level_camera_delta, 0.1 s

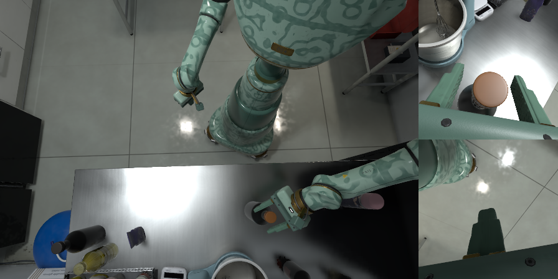R -76 911 377, -1 100 1, -72 0 -69, 0. L 172 765 -70, -63 68 -38, -52 0 85, 62. Base. Camera 1849, 0 97 23, 100 0 0

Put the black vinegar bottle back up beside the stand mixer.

R500500500500500500502 L501501500500500500500 B500500500
